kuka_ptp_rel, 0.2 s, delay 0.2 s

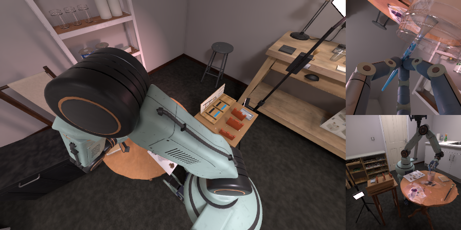R joints -40 29 115 -68 82 65, 400 77 155, 36 -84 -40, 92 39 0, 2, tips 0 -12 147, 7 5 146, -6 4 146. Torso joints 166. Base. Head -45 55. Camera 31 159 665, 41 -40 -82, -71 -71 0

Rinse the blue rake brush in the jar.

PTP_REL {A1 0.75, A2 0.71, A3 -1.90, A4 -0.43, A5 0.01, A6 -1.28}
GRIP(0.0)
